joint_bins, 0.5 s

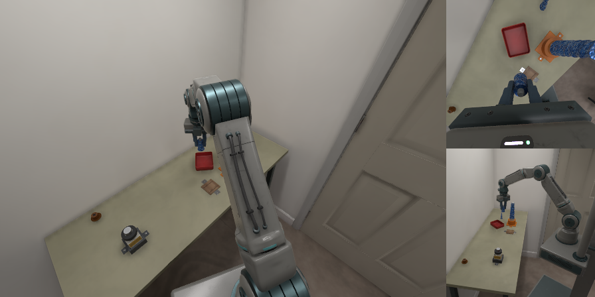R joints -4 39 -4 80 3 61 20, 656 16 230, 1 -1 -100, -34 -94 0, 26. Torso joints 530. Base. Camera 3 124 788, 71 -23 -67, -31 -95 0

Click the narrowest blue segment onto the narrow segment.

158 125 118 99 133 160 118 3 128 128 128 128
